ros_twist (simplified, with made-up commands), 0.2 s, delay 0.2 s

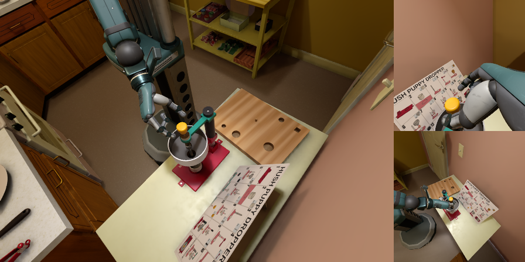R 232 535 339, -30 73 -62, 93 38 0, 38, tips 15 10 124, 15 83 125, 6 44 74. Base. Camera 379 820 788, -31 -43 -85, -68 73 -11

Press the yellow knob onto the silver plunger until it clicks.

twist: {linear: {x: 0.005, y: -0.011, z: 0.020}, angular: {x: 0.00, y: 0.00, z: 0.00}}
gripper: {position: 0.038}
thumb: {thumb_x: 0.000, thumb_y: 0.000, thumb_z: 0.000}
index: {index_x: 0.000, index_y: 0.000, index_z: 0.000}
middle: {middle_x: 0.000, middle_y: 0.000, middle_z: 0.000}
cmd_vel: {linear: {x: 0.000, y: 0.000}, angular: {z: 0.00}}
